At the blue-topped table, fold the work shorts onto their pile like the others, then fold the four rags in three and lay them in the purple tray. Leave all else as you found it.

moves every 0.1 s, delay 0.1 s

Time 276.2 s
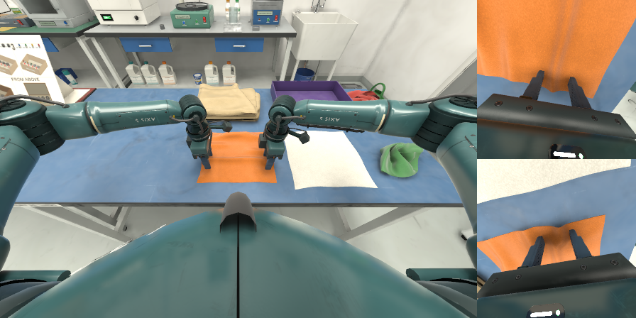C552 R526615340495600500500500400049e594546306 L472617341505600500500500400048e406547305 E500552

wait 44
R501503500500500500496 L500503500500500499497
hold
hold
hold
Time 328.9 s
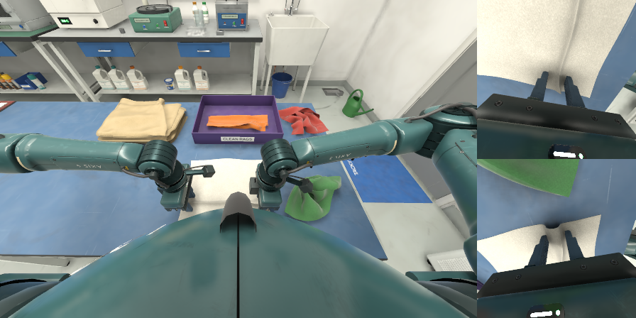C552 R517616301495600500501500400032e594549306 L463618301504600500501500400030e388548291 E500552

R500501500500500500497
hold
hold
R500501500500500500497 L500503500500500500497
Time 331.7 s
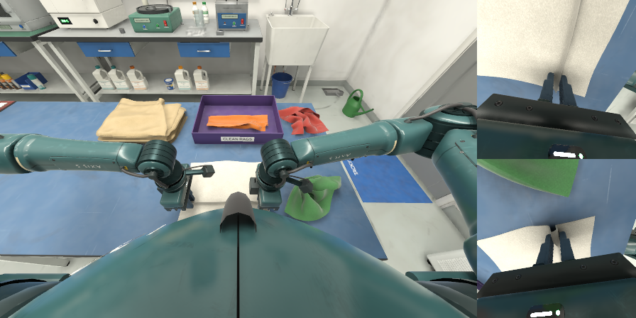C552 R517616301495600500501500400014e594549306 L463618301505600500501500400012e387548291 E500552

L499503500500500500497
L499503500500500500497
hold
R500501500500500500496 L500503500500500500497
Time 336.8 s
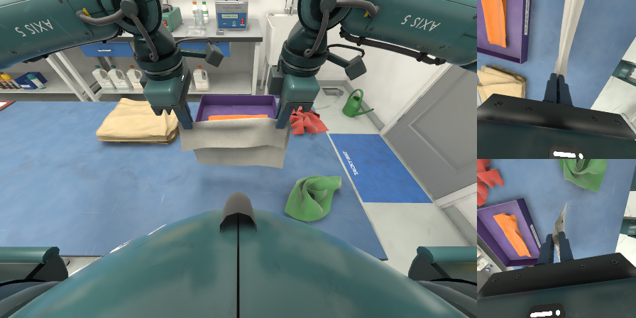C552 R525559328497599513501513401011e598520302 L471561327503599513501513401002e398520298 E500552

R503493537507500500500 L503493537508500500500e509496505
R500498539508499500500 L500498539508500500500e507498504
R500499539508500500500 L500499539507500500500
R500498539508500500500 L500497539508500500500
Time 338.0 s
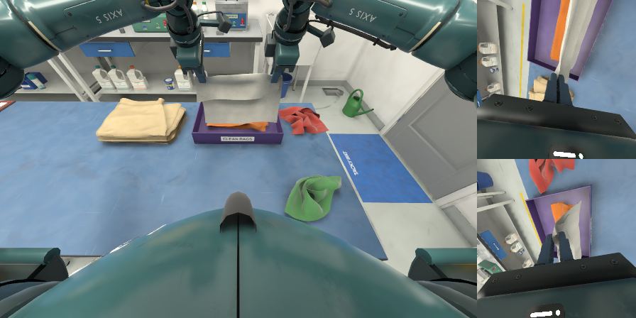C552 R527557376497590543501543410012e588521308 L472559375502590543501543410002e411520306 E500552

R500523531509500500500 L500523531509500500500
R500515519 L500514519
R499506506502499500500
hold
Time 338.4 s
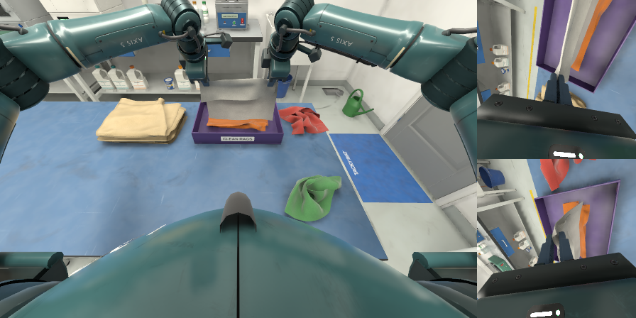C552 R527565386497586551501551414012e585526309 L472567386502586552501552414002e414525308 E500552

L500500499
R500500500
hold
hold
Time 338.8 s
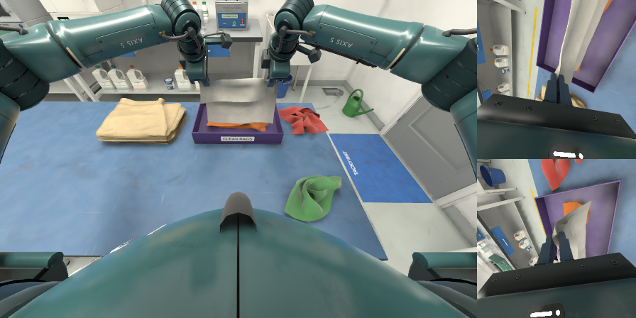C552 R527565386497585552501552415012e585526309 L472567385502585552501552415002e414526308 E500552

hold
hold
hold
hold
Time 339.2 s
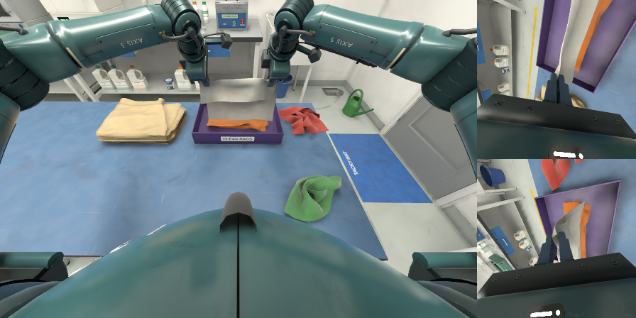C552 R527565386497585552501552415012e585526310 L472567385502585552501552415002e414526308 E500552

hold
hold
hold
hold
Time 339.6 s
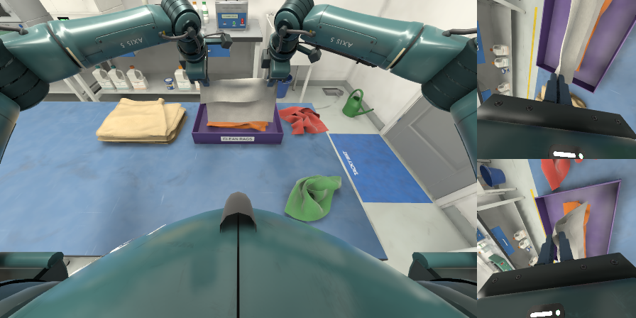C552 R527565386497585552501552415012e585526310 L472567385502585552501552415002e414526308 E500552

hold
hold
hold
hold
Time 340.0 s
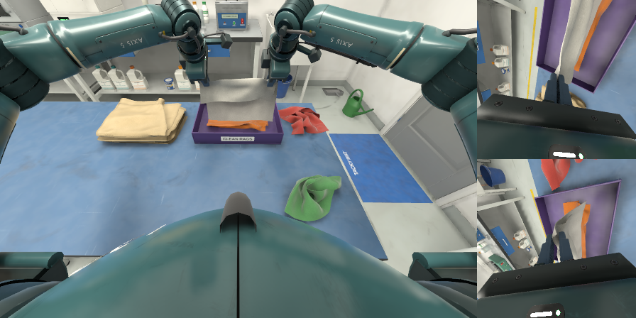C552 R527565386497585552501552415012e585526310 L472567385502585552501552415002e414526308 E500552

hold
hold
hold
hold
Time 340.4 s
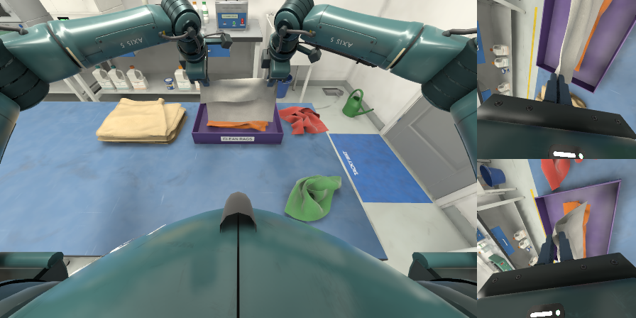C552 R527565386497585552501552415012e585526310 L472567385502585552501552415002e414526308 E500552

hold
hold
hold
hold
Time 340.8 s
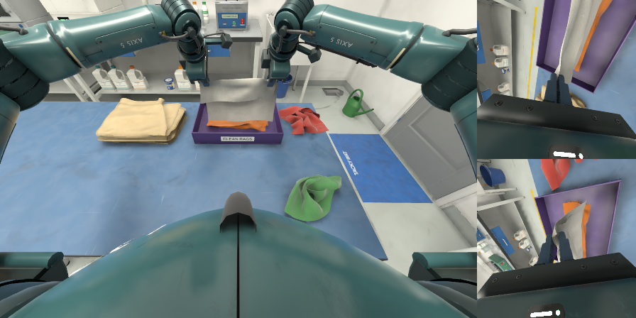C552 R527565386497585552501552415012e585526310 L472567385502585552501552415002e414526308 E500552

hold
hold
R500506502502500501500 L500506502502500500500
R500512504503500501500 L500513504503500500500
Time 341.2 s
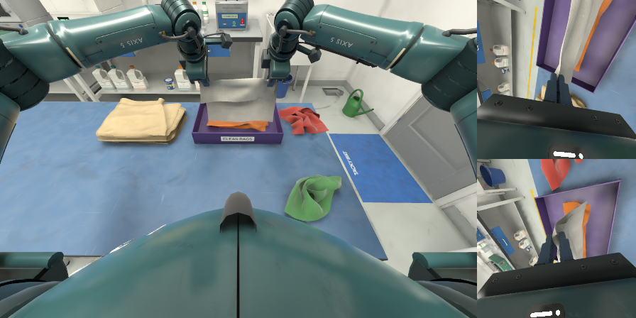C552 R527565386497585552501552415012e585526310 L472567386502585552501552415002e414526308 E500552

R500516505503500500500 L500516505503500500500
R500516505503500500500 L500515506504500500500
R500518510504500500500 L500518510504500500500
R500520515504500500500 L500520516504500499500
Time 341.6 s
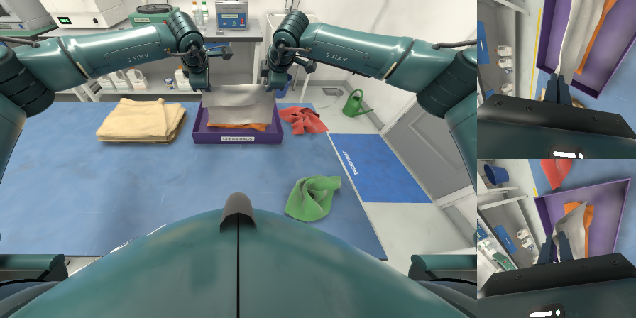C552 R527571388496583556501556417012e586530310 L472573388502582557500557418002e413529309 E500552

R499522518504500500500 L500521519504500499500
R500521519505500500500 L500521519505500500500
R501521518505500500500 L500521518505500500500
R500521516504500500500 L500521517504500500500
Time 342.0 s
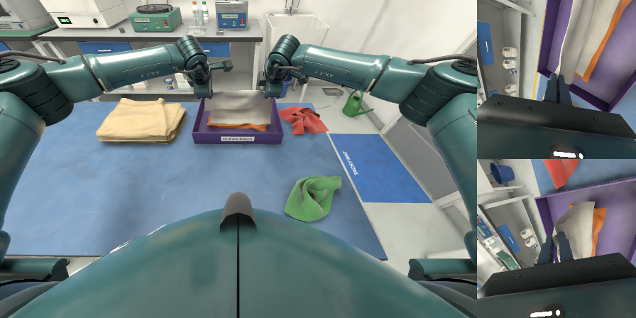C552 R527580396497579561500561421012e583535311 L472582396503579561501561421002e416534310 E500552

R499520516504500500500 L500521516504500500500
R500521515504500500500 L500521515504500500500
R500523511504500500500 L501523511504500500500
R500523505503500500500 L500523505503500500500
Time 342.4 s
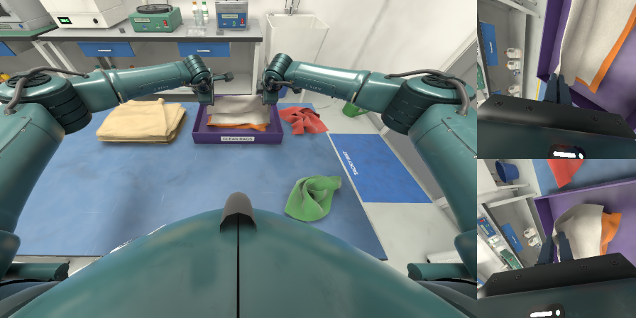C552 R527590403497576565500566424012e580540312 L472592402502575566501566425002e420540311 E500552

R499516496 L500516497
R500507489500500500500e506499499 L500507490500500500500
R501503486499500500500 L500503486499500500500
R501504486498500500500 L499504485498500500500
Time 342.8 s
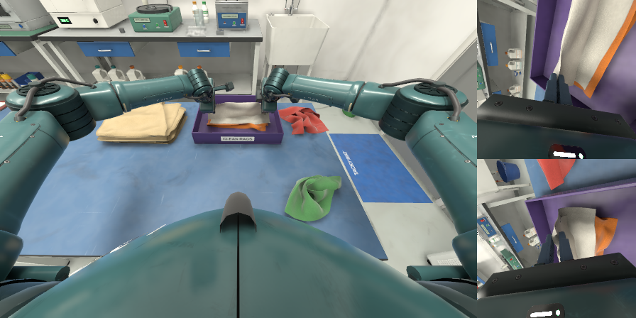C552 R526595401497574567500567426012e580543312 L472597400503574567500567426002e420543311 E500552

R500509482496500500500 L500509481497500500500e491498497
R500514478495500500500 L500513478496500500500
R501514482496500500500 L500513483496500500500
R500512488497500500500 L500512489496500500500
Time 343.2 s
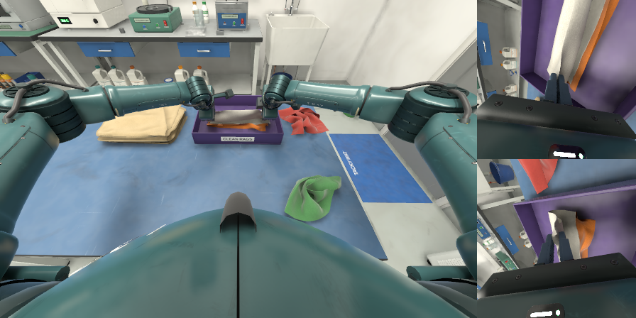C552 R527600393497578563500563422012e584544311 L472602392503577564500564423002e415543310 E500552

R500510492497500500500 L500511493497500500500
R500509493 L500510493498500500500
R500506496499500500500 L500506496
hold
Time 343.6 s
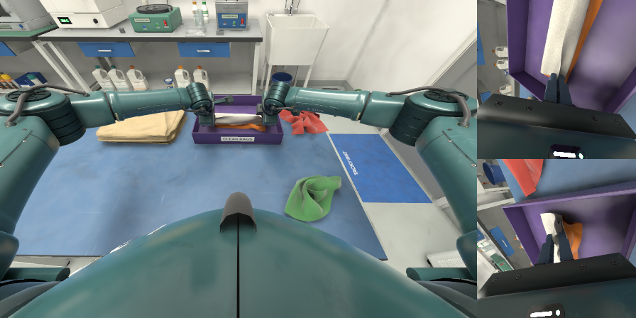C552 R527604389497580561501561420012e585545310 L472606389503579561501561420002e415545309 E500552

hold
hold
hold
R500501495497500500500 L500502494497500500500
R500503490495500500500 L500503489495500500500
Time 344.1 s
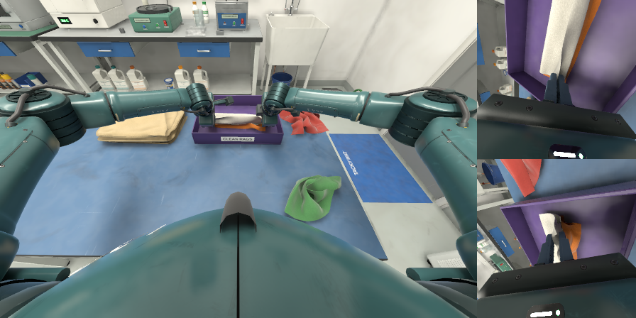C552 R527604389497580560501560420012e585546310 L472606389503580560501560420002e415545309 E500552

R500502492 L500502492496500500500
L500501497
R500501499499500500500
L500500500
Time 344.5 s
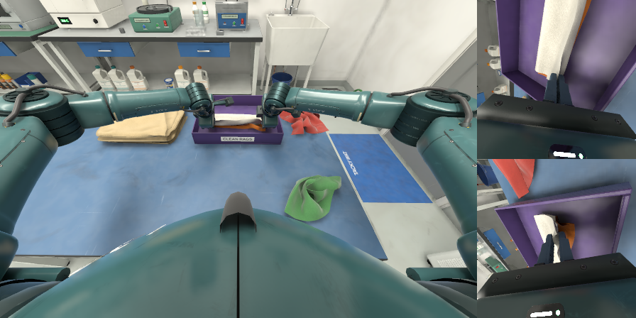C552 R526605387497582557501557418012e586545310 L472607386503583556501556417002e414545309 E500552

R500500500
R500500500500500500505 L500500500500500500510
R500499500 L500500500500500500506
R500499500500500500510 L500499500499500500509
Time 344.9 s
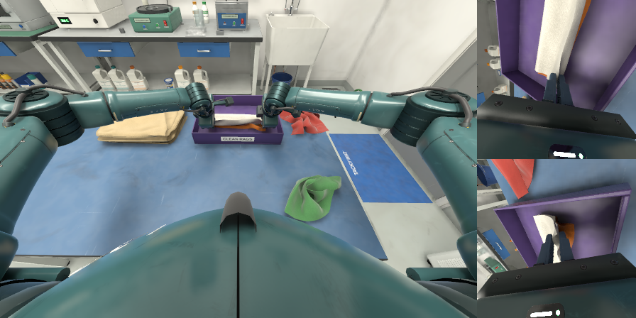C552 R527605386497583556501556417012e586545310 L472607386503583556501556417008e414545309 E500552

R500499500499500500500
L500499500499500500507
R500499500499500500500 L500500499
R500499499
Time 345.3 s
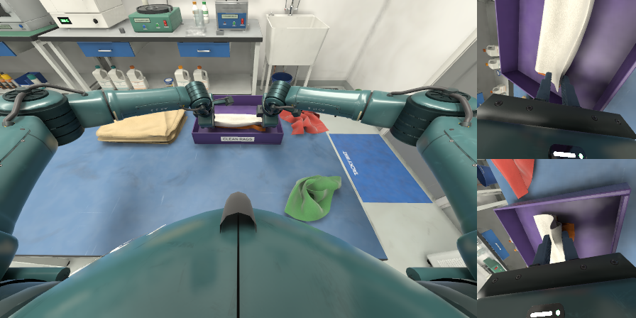C552 R527605386497583555501555417023e586545310 L472607386503583555501555417020e414545309 E500552

R500500496499500500500 L500500496499500500500
R500502493499500500497 L500501492
R500503491498500500500 L500502491498500500500
R500503491 L499503491
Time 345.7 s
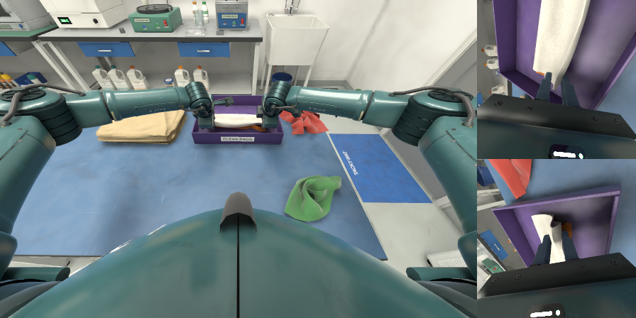C552 R526605384496584554501554416020e586545310 L472607384503584554501554416020e413544309 E500552

R500502491 L500503491
R501500491498500500504 L500501491498500500503
R501489492495500500500 L500489492495500500500
R500477493492500500503 L500477492492500500505
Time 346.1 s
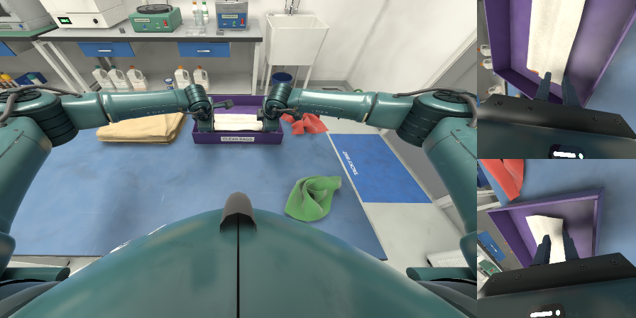C552 R527605380497586551501551414024e588545309 L472607380503586552501552414023e412544308 E500552

R500471492491500500500 L500471492491500500500
R500470492491500500503 L500470492491500500503
R500470493491501500500 L500470492491500500500
R499472493492501500500 L500472493491500500500
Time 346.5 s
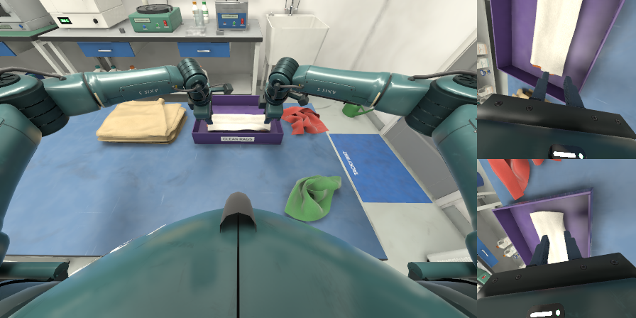C552 R527595377496591542501542409030e588539309 L472597377503591542501542409030e412538308 E500552

R499483496495500500500 L500483496
R500494499 L501494498
hold
hold
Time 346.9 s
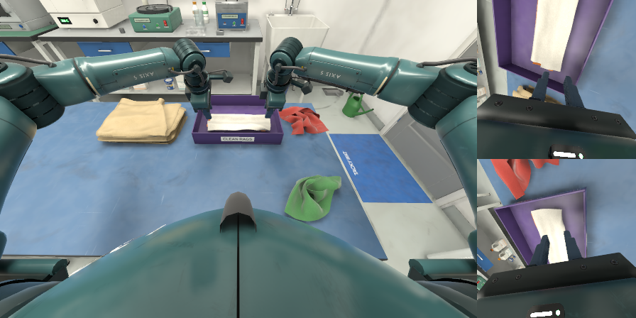C552 R527587376496594534500534406030e587535310 L472589375503594535501535406030e412535309 E500552

R508499488498500499503 L505500488498501500503
R515498475496500499504 L510499475496502501504
R518496470495500500500 L513497468495502501500
R517496470495500500500 L514498468495502500500
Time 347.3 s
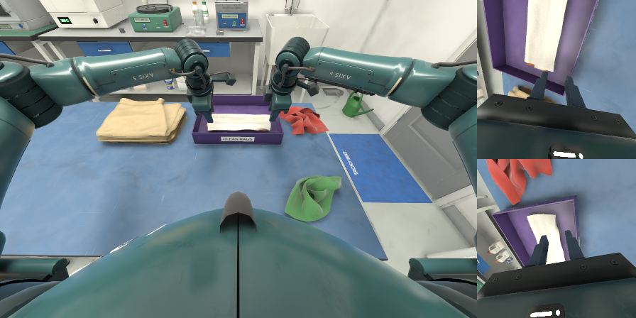C552 R531586369497595531501531405034e591534308 L475589368503595531499531405034e412534309 E500552

R517496470495500500500 L513499468495502500500
R517496470495501499504 L513498468495502500504e501493500
R517496470494501499500 L514498468495502500500e501494500
R517496471494500500500 L513498469495502500500
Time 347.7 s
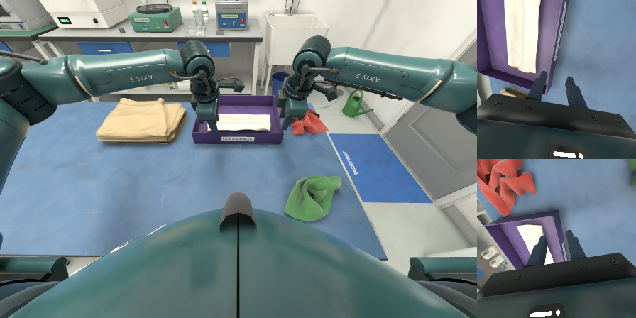C552 R538584356498597525501525403038e601533302 L481588355504597525496525403038e411532308 E500552

R517496471495500500500 L513499468495502500500
R517496470495500499504e519496484 L514498468495502500504
R517496470495500499500e517494484 L514498468495503500500
R517496470494500500500 L513498469495503500500
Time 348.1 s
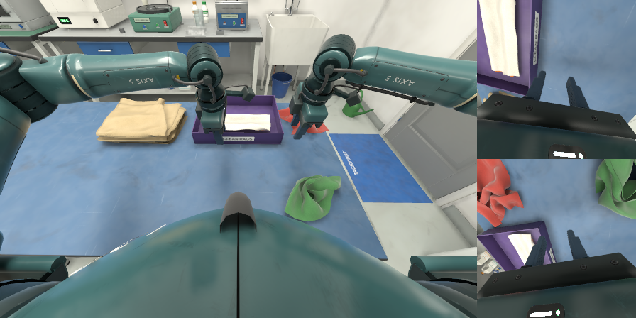C552 R545583343499598518501518402042e609532296 L487587341504598518494518402042e413531309 E500552

R517496470494500500500 L513499469495502500500
R517496471495500500504 L513498469495502500504
R517496471495500499500 L513498468495502500500
R517496470495500499500 L513499468495502500500
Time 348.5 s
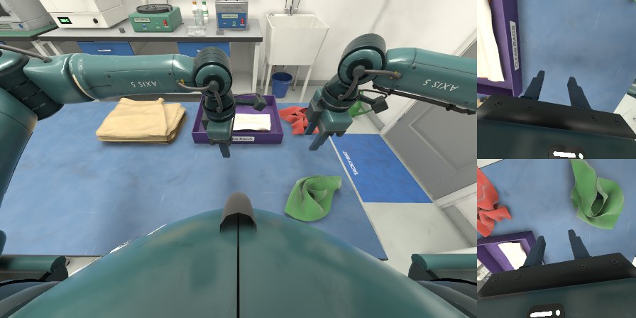C552 R553581331499599511501511401046e617531288 L492586328505599511490511401046e415531310 E500552

R517496470495500499500 L513499469495502501500
R517496471495501500504 L513499469494502501504
R517496471495501500500 L514498468495502500500
R516497472495500500500 L513498470495502500500
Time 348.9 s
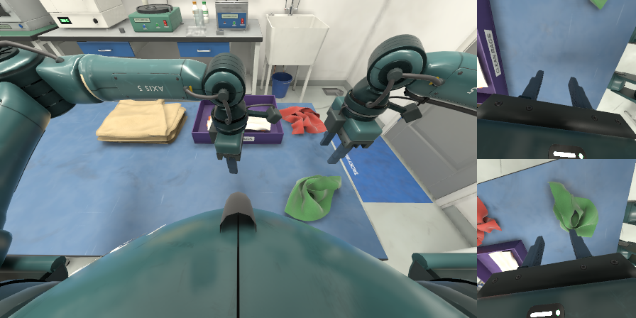C552 R559579320500600505501505400050e623532279 L497585316504600504488504401050e420531311 E500552

R510498482 L508499481
hold
R500500500499500499500
hold
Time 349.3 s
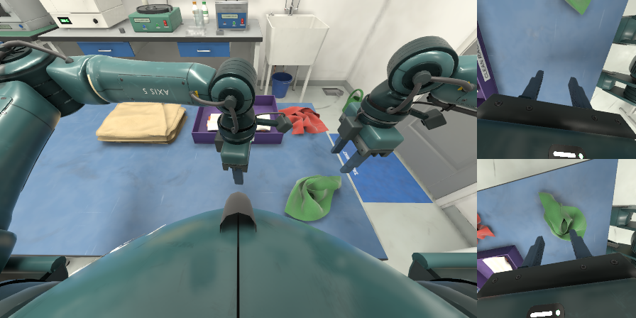C552 R563578312500600501501501400050e627532272 L501585308504600500486500401050e424531312 E500552

hold
R506506506493500500500
R512512511487500500500
R515516513484500500500
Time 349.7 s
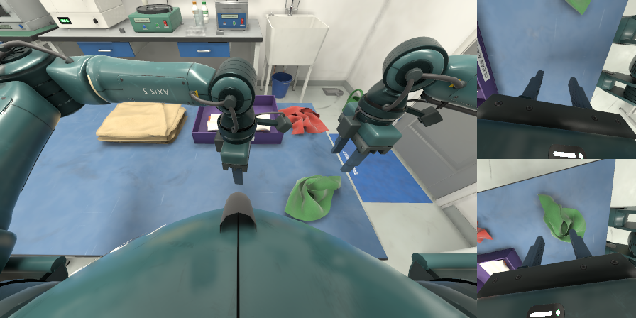C552 R565580314500600493501493400050e626532274 L501585308505600500486500401050e424531313 E500552

R516515512484500500500e492503514
R515515512484500500500e491502515
R515514513484500500500
R515514513484500499500
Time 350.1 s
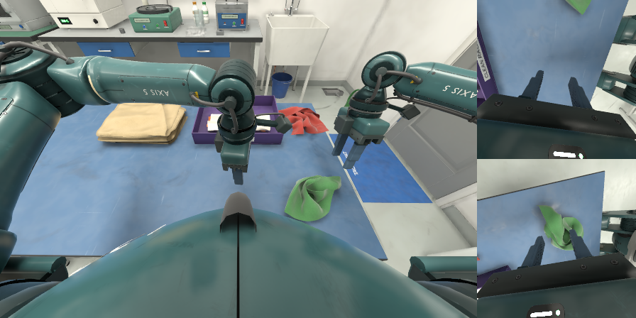C552 R572587319500595470501470405050e623534280 L501585308504600500486500401050e424531312 E500552

R515514513484500499500 L500499500
R515515513485500499500
R514516511486500499500e484505519
R509516501491500500500e492499510
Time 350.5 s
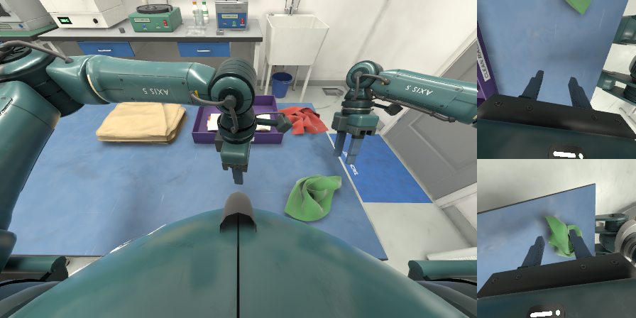C552 R578592325500585448500448415050e617537288 L501585308504600500486500401050e424531312 E500552

R503517492
R500519487
R500519487
R500511492
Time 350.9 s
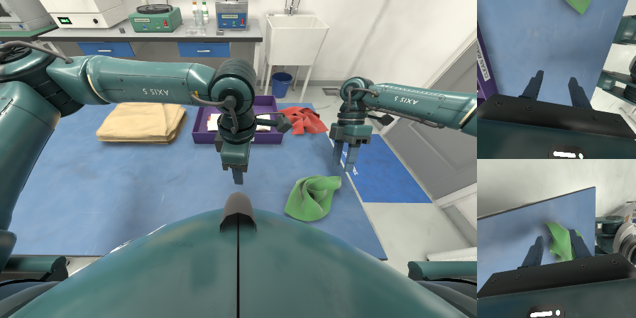C552 R579599322500582443501443418050e615538290 L501585308504600500486500401050e424531312 E500552

R500504497
hold
hold
R501507495
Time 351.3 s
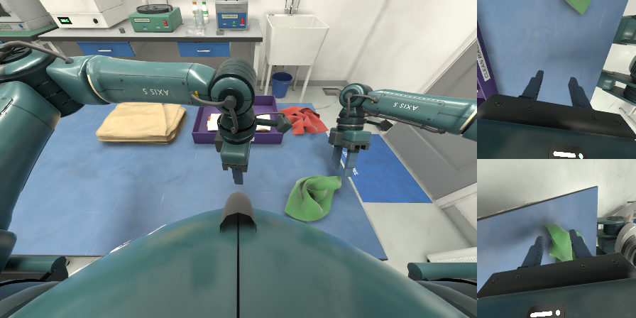C552 R579602320500583444500444417050e616540288 L501585308504600500486500401050e424531312 E500552

R500514490
R500517487
R500516489
R500510493
